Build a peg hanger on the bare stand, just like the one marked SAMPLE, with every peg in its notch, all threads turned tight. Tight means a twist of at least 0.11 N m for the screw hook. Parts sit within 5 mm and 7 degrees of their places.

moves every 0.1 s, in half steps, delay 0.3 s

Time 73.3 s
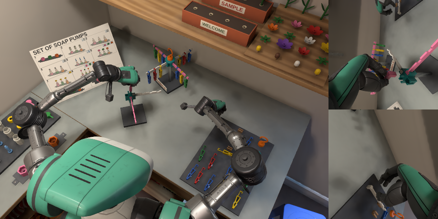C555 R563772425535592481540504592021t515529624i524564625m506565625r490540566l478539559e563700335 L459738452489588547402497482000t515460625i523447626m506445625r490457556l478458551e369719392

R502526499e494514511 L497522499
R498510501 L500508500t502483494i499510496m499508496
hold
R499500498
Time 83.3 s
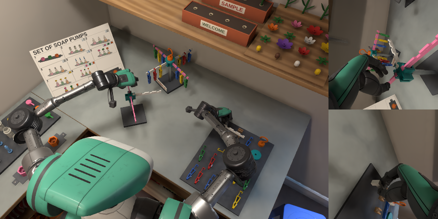C555 R571782423542586471556501583000t515539624i523554626m507554625r490540557l478541552e560708341 L455745455489586551405506468020t515471625i523436625m506436625r490460566l479461560e364723389

R388446478489414494500e517456457
R387446476487414494500
R386450474487414494500
R388446478487412494500
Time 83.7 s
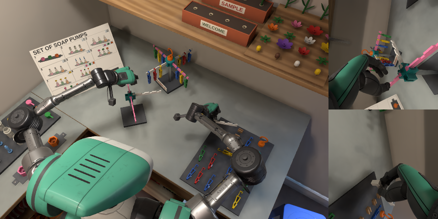C555 R554769421555583488514506599000t515539624i523554626m507553625r490542556l478542551e564699334 L455743455489586550405506468020t515471625i523436625m506436625r490460566l479461560e364722389

R390446477487412494500e503474475 L500498500
R390446477488414496500e498474484 Le497494499
R392448478488414496500 L501498497
R396446481488416496500 L507496495497502499500
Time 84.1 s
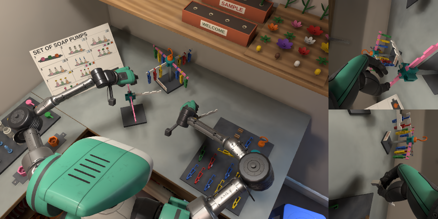C555 R531759418557580515455515588000t515539624i523554626m507553625r490542556l478542551e567693327 L455743455489586550405506468020t515471625i523436625m506436625r490460566l479461560e364722389

R403452483488420496500 L520496486488508496500
R412456485490428497500 L536488477477516492500
R438470490493448499500 L549482467470524488500
R465482494496470500500 L560478461465528488500
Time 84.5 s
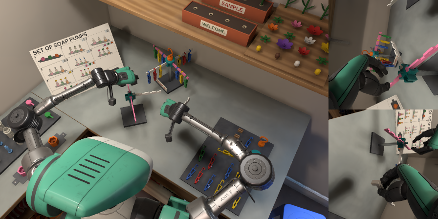C555 R509748414544581539415524547000t515539624i523554626m507553625r490542556l478542551e566689325 L456742454490586549405506469020t515471625i523436625m506436625r490460566l479461560e365721389

R487492499e494498507 L563478458461528488500
R496498500 L565478457461528488500
Rt502517494i499492497m498489495r500501500 L564480460463528487500
L564480460463528487500
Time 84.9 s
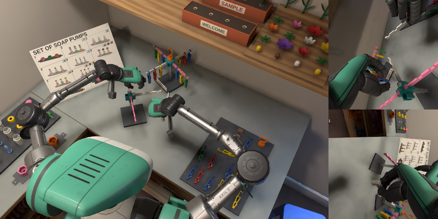C555 R498743413531582548405526517000t515539624i523554626m507553625r490542556l478542551e564690328 L465740448501594533402508481020t515471625i523436625m506436625r490460566l479461560e371721393

L564480460461528488500e566504519
L564482460461528488500e569502518
L562484460463528487500e572504514
L558490462467526487500
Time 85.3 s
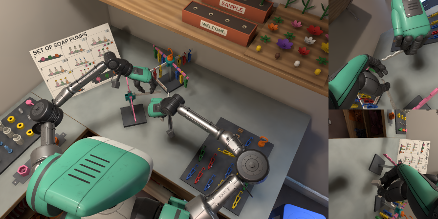C555 R497742413531582548405526516000t515539625i524554626m505552625r490543556l478542551e564690329 L481735438515599501401515500020t515471625i523436625m506436625r490460566l479461560e383721398

L548504468475518491500
L533520474483510496500
L517520484493504499500
L506516493
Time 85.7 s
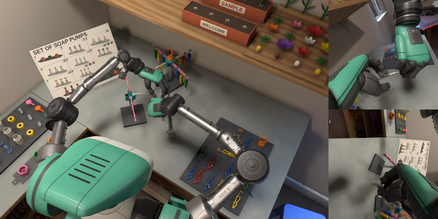C555 R497742413531582548405526516000t515539625i524554626m504552625r490543556l478542551e564690329 L493733429521594473404525513020t515471625i523436625m506436625r490460566l479461560e397722401

L501508497
L499502498500500500500
hold
hold
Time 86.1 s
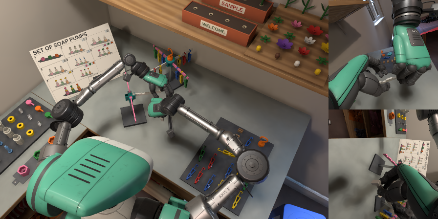C555 R497742413531583548405526516000t515539625i524554626m504552625r490543556l478542551e564690329 L497737426521592468405527515020t515471625i523436625m506436625r490460566l479461560e401725401

hold
Rt501518494m501491495 L500500500
L501502497500504500500
L505506496500508500500
L507510495502512499500
L508514493503512501500
L508516493501508502500
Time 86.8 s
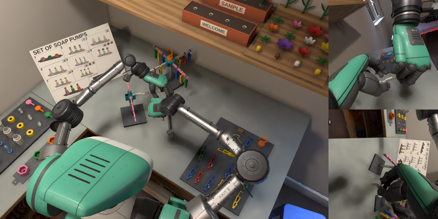C555 R497742413531582548405526516000t515539625i524554625m506552625r490543556l478542551e564690329 L497737426520592468405527516020t515471625i523436625m506436625r490460566l479461560e402726401

L506516493
L502512495
L500508496
hold
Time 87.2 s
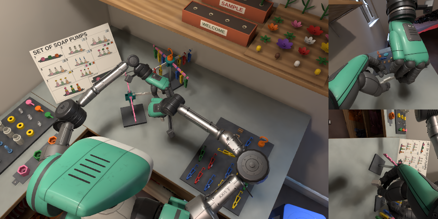C555 R497743413531583548405526516000t515539625i524554626m506552625r490543556l478542551e564690329 L498740424518593467406526523020t515471625i523436625m506436625r490460566l479461560e405726401

hold
hold
Lt500495499i500503500m500502500
Lt500493499i500505500m500504500
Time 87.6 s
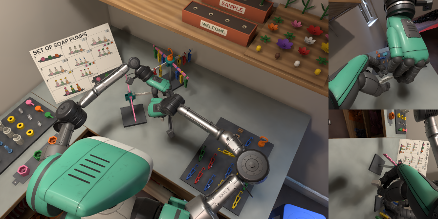C555 R497742413531582548405526516000t515539625i524554626m506552625r490543556l478542551e564690329 L499742423517593467406526523020t515471625i523436625m506436625r490460566l479461560e405727401

Li500505500m500504500
Lt500496500i500505500m500505500
Lt500497500i500505500m500505500
Lt500497500i500506500m500505500
Lt500496500i500506500m500505500
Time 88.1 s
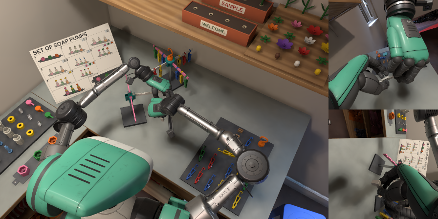C555 R497742413531583548405526516000t515539625i524554626m506552625r490543556l478542551e564690329 L499742423517593467406526523009t515464624i523441626m506439625r490460566l479461560e405727401

Rm499489494 Li500501499m500505500
Lt500501500m500505500
Lt501494498i499506498m500502499r500500499l500500499
Lt501487495i498509498m500504497r500500497l500500498
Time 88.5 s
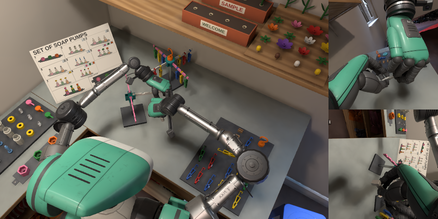C555 R497743413531583548405526516000t515539625i524554625m507553625r490543556l478542551e564690329 L499742424518593467406526523002t515462625i524445626m506445625r490460566l479461560e405727401

Lt502481493i498511497m499505496l501500497
Lm499506496r500500497
Lr500500497l501499497
Lr500500497
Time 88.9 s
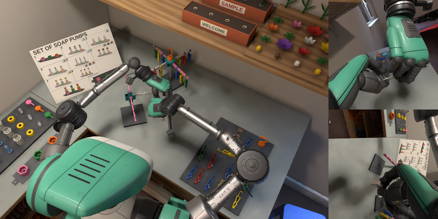C555 R497743413531583548405526516000t515539625i524553625m508553625r490543556l478542551e564690329 L499742423518593467406526523000t515462624i524446626m506447625r490460564l479461558e405727401

Lr500500497l500500498
Lr500500497l500500498
Rt500513495i498495498m498492495
Rt500505499i499498500m499497499 Li497511496r500499497l500499498
Rt500499500i500501500m500501500
Rt500498500m501501500
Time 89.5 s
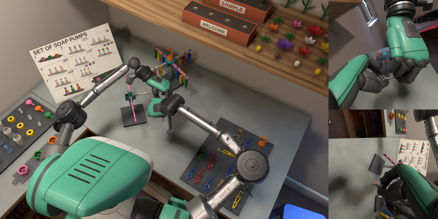C555 R497743413531583548405526516000t515539625i524553625m508553625r490543556l478542551e564690329 L499742423518593467406526523000t515461624i524446626m506447625r490460560l479461554e405727401

Ri500502499m501501499 Lt501483494r499499499l500499499
Rt500498500i500502500m500502500
Rt500495500i500505500m500506500r500499501l500499501
Rt500492499i500510499m499511499r500500503l500500503 Lr500498499l500499499
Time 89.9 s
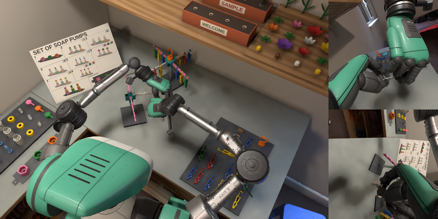C555 R497743413531583548405526516003t516537625i524555626m508555626r490543556l478542551e564690329 L499742424518593467406526523000t515461624i524446626m506447625r491459557l479460552e405727401

Ri500510499m499508499r500499504l500499504
Rm499504500r500499503
Rt500499500i500500501r500497504l501498505
Rr500498504
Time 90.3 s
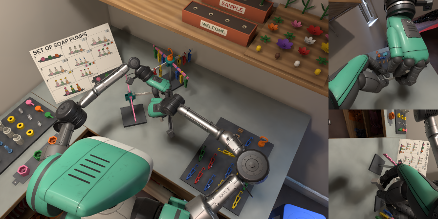C555 R497742413531582548405526516013t515533625i524561626m508561625r490542557l478541552e564690329 L499742423517593467406526523000t514461624i524447626m506446625r490458556l478458551e405727401

R500498500
R497492499r500500502l500500502
R495484498r500500502
R491468495
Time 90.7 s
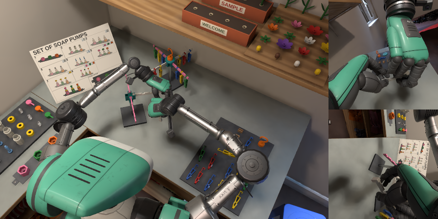C555 R497742413531582548405526516022t515529624i524567626m507565625r490540562l478540557e564690329 L499742424517593467406526523000t514461624i524448626m506446625r490457556l478458551e405727401

R489458494
R490462496
R493478499
hold
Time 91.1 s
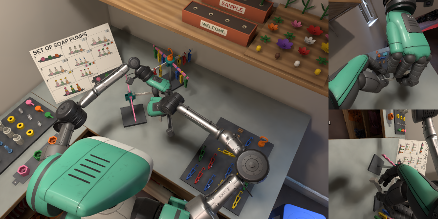C555 R496739412531583548405526516020t515529624i524565626m507565625r490540565l478539560e563689329 L499742424517593467406526523000t514461624i524448626m506446625r490457556l478458551e405727401

hold
Lt504483493m500508496
hold
hold
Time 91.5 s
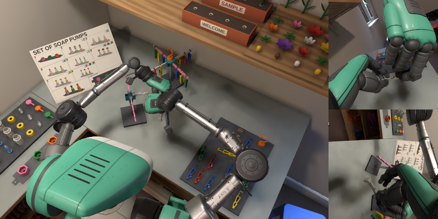C555 R495734412531582548405526516020t515529624i524565626m507565625r490540565l478539560e562687329 L499742423517593467406526523000t514461624i524448626m506446625r490457556l478458551e405727401

hold
R502498495498504501500 L486498503500490500500
R504494490495510504500 L467496509499476503500
R510488481493522509500e503486481 L434492518498452505500e394500488
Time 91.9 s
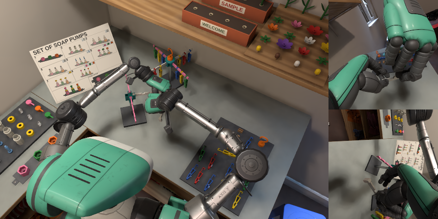C555 R495734412531582548405526516020t515529624i524565626m507565625r490540565l478539560e562687329 L499742423517593467406526523000t515461624i524448626m506446625r490457556l478458551e405727401

R510482472490532513500 L409490525496430506500e359492475
R513480467489538515500 L393490530494414507500
R515482466488540518500 L393490528492410507500
R515482466488540520500 L398490525490410508500
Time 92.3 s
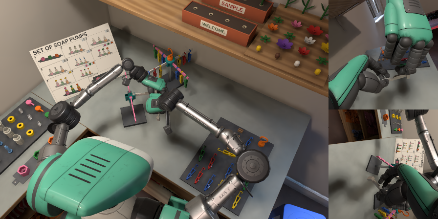C555 R496733410531585543405524522020t515529624i524565626m507565625r490540565l478539560e563686327 L493741426521593469403524506000t515461624i524448626m506446625r490457556l478458551e394728400

R515484466488538520500 L403494526488410509500
R513484467488538520500e510488466 L406496524488408507500
R511486468488538520500 L410496523488408507500
R509484468489540522500 L416496521488408507500
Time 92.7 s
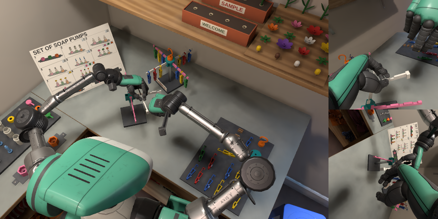C555 R499730403530591527413515546020t515529624i524565626m507565625r490540565l478539560e565684321 L471739432532593482416518448000t515461624i524448626m506446625r490457556l478458551e366724390

R509486468489538522500 L420498521487408505500
R509488468492538523500 L428502520487412505500
R507488469492538523500 L436508519486418503500e507490506
R507488469490538523500 L455522511491440504500e504494505
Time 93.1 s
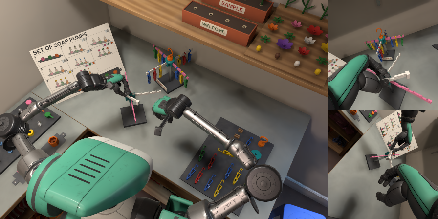C555 R501727395522597513427508568020t515529624i524565626m507565625r490540565l478539560e567683314 L453738437535594496463509407000t515461624i524448626m506446625r490457556l478458551e354720380

R505490470491534521500 L474536506493464503500
R502494478493524516500 L490536502
R501496487496516510500 L497526503498494501500
hold
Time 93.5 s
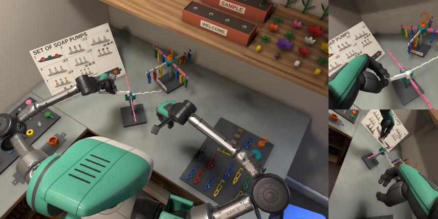C555 R502725389508600503447502585020t515529624i524565626m507565625r490540565l478539560e570683307 L440740441533594507517502401000t515461624i524448626m506446625r490457556l478458551e353718380

hold
hold
hold
L499500498503498501500
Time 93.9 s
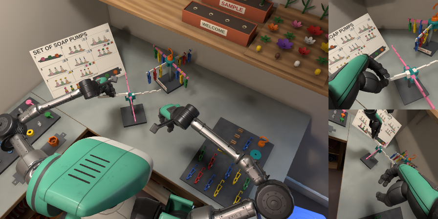C555 R502724385500600499458501591020t515529624i524565626m507565625r490540565l478539560e572684304 L439745442531595508524500403000t515461624i524448626m506446625r490457556l478458551e353719380

L499500498505496502500
L499500496510490503500
L498498494513486501500
L498500494515486500500
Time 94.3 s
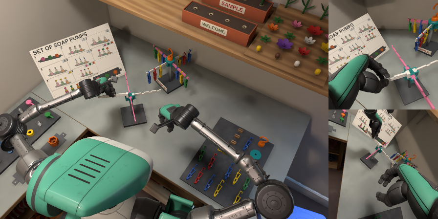C555 R502724385500600499458501591020t515529624i524565626m507565625r490540565l478539560e572684304 L439745442531595509524501403000t515461624i524448626m506446625r490457556l478458551e353719380

L498502494513490501500
L499506496507494501500
L499508498
L500512500
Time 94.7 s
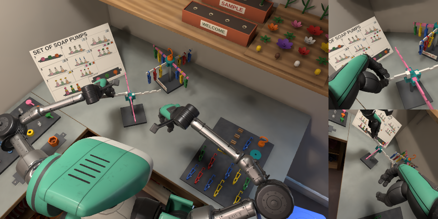C555 R502724385500600499458501591020t515529624i524565626m507565625r490540565l478539560e572684304 L438745441529594519532509406000t515461624i524448626m506446625r490457556l478458551e353720380

L500512500
L498512501
L500510500
L500510500
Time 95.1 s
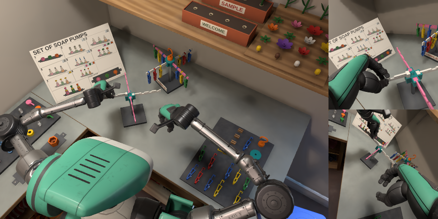C555 R502724385500600499458501591020t515529624i524565626m507565625r490540565l478539560e572684304 L438747441528593523534512407000t515461624i524448626m506446625r490457556l478458551e353720380

L500510500
L500510500
L500510500
L500508500
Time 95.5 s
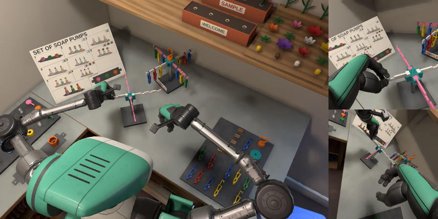C555 R502724385500600499458501591020t515529624i524565626m507565625r490540565l478539560e572684304 L438749441528593522534512407000t515461624i524448626m506446625r490457556l478458551e353721380

hold
L500502500
hold
hold
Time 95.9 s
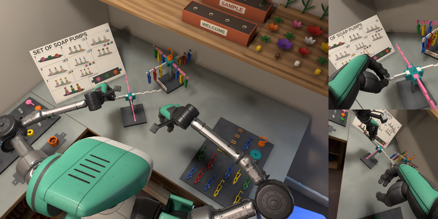C555 R502724385500600499458501591020t515529624i524565626m507565625r490540565l478539560e572684304 L438751441528593522534512407000t515461624i524448626m506446625r490457556l478458551e352722379

hold
Rt500495500i500505500m500505500 Lt502491497i499505498m500504498
Rt500489500i500510500m500511500 Lt501500500i500501500m500501500
Rt500484500i500515500m500516500 Lt500501500i500499500m500499500
Rt500483500i500516500m499516500 Lt500501500i500498500m500498500
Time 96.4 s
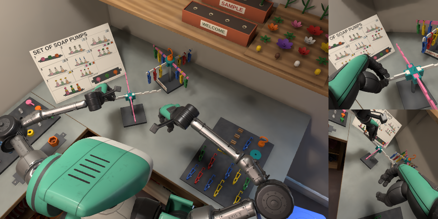C555 R502724385500600499458501591020t515529624i524565626m507565625r490540565l478539560e572684304 L438752441528593522534512407000t515461624i524448626m506446625r490457556l478458551e352722379

Lt500501500i500497500m500497500
Lt500502500i500497500m500497500
Rm500502500 Lt500509500i499490500m500492500r500501504l501502502
Lt500507500i499491499l500501503
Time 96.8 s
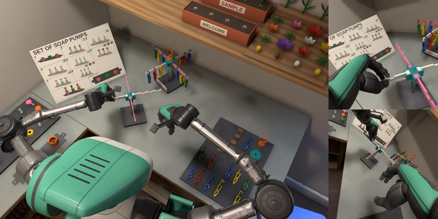C555 R502724385500600499458501591050t515514625i524580626m507580626r490540565l478539560e572684304 L438752441528593522534512407003t514463624i524446626m507444625r490457556l478458551e352722379

Lm500495500r500502507l501502506
Ll500501504
Lr500500503
Lr500500502l500500502
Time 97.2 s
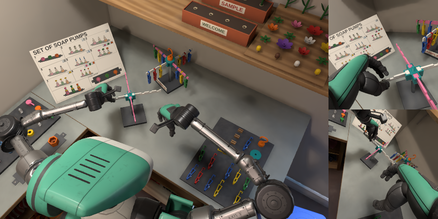C555 R502724385500600499458501591062t515508624i524585626m506585625r490540565l478539560e572684304 L438752441528593522534512407017t514469624i524438626m507437625r490458559l478459553e352722379

R508502499500498500500 L499494498r500500502
R522506502500496500500 L499486498
R552518505499492498500e517528483 L499470498r500500502l500500501
R588532510497484497500e524542473 L500452500r500501501
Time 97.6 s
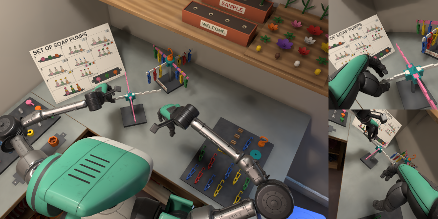C555 R502724385500600499458501591062t515508624i524585626m506585625r490540565l478539560e572684304 L438752441528593522534512407020t515471624i523435625m507436625r490459564l478460557e352722379

R615544512497478497500e529558469 L502450499
R626550514497476497500e527558470 L502462499l501500501
R629554511497478497500e520552475 L502482499
R627556510497478497500e515546479 Ll501501501
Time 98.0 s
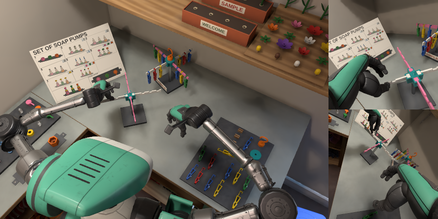C555 R514729387501600497450503587062t515508624i524585626m506585625r490540565l478539560e575689300 L438745441528593523535512407020t514471624i523435625m507436625r490460566l478460559e353721380

R626560508497478497500e511538485
R626560508499480498500
R625560506499480498500 L500498500
R624564502499480498500
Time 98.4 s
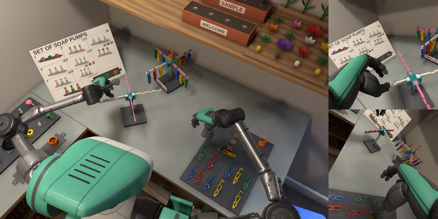C555 R537738389502600496439505579062t515508624i524585626m506585625r490540565l478539560e579700295 L438741441528593522534512407020t514471624i523435625m507436625r490460566l479460559e354719381

R623566501502480499500
R623568501503482501500e502516521
R620570499503484501500e498516533
R620570498503484501500e497516551
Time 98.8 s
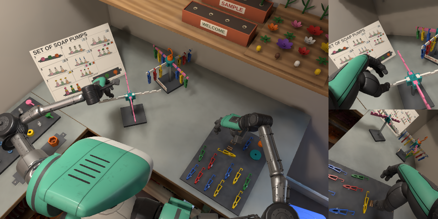C555 R566753390503600495427506568062t515508624i524585626m506585625r490540565l478539560e581707295 L438741441528593522534512407020t514471624i523435625m507436625r490460566l479461560e354719380

R615574497503484501500
R610574495503486503500
R587574496503490503500
R553568498
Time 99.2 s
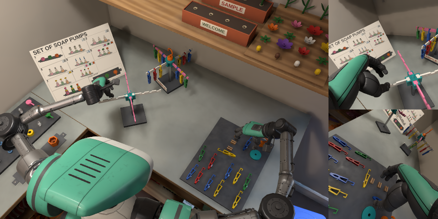C555 R590767389501600497419502559062t515508624i524585626m506585625r490540565l478539560e581711301 L438741441528593523534512407020t514471624i523435625m507436625r490460566l479461560e354719381

R523554499501498497500
R508534499
R502516499
R500506500
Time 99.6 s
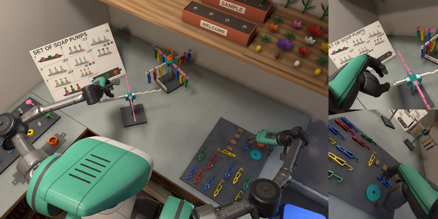C555 R605782389499600499416500554062t515508624i524585626m506585625r490540565l478539560e578719315 L438741441528593522534512407020t514471624i523435625m507436625r490460566l479461560e354719381

R500502500500500500500
hold
hold
R498502501
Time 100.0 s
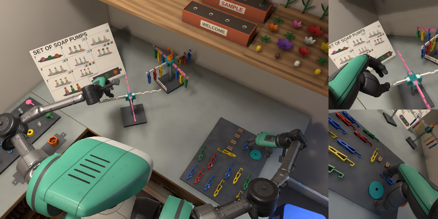C555 R606785388500600499416500554062t515508624i524585626m506585625r490540565l478539560e577721317 L438741441528593522534512407020t514471624i523435625m507436625r490460566l479461560e354719381

R498506501
R498514501
R498520501501500502500
R498522501
R499520498
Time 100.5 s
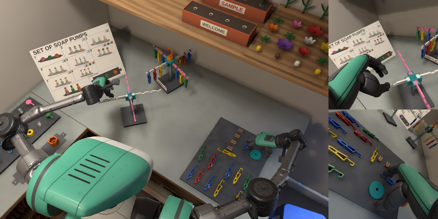C555 R606786388500600499416500554062t515508624i524585626m506585625r490540565l478539560e577722317 L438741441528593522534512407020t514471624i523435625m507436625r490460566l479461560e354719381

R499512498
R499508498e502512499
Re502512499
hold
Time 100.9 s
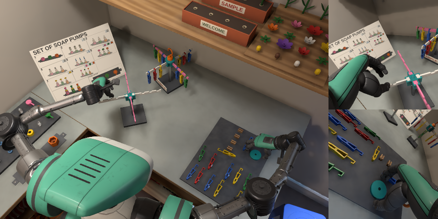C555 R605790389499600499416499554062t515508624i524585626m506585625r490540565l478539560e576724318 L438741441528593522534512407020t514471624i523435625m507436625r490460566l479461560e354719381

hold
R500500500
Rt500503500i500499500m500497500
Rt500505500i500497500m500495500
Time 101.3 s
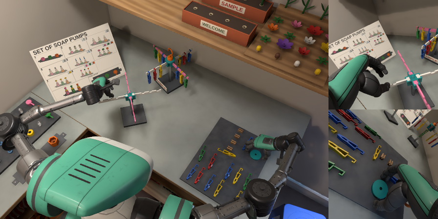C555 R605791389499600499416499554062t515508624i524585626m506585625r490540565l478539560e576726318 L438741441528593522534512407020t514471624i523435625m507436625r490460566l479461560e354719381

Rm500495500
Rt500505500i500496500m500495500
Rt500504500i500496500m500495500
Rt500504500i500496500m500495500
Rt500504500i500495500m500495500
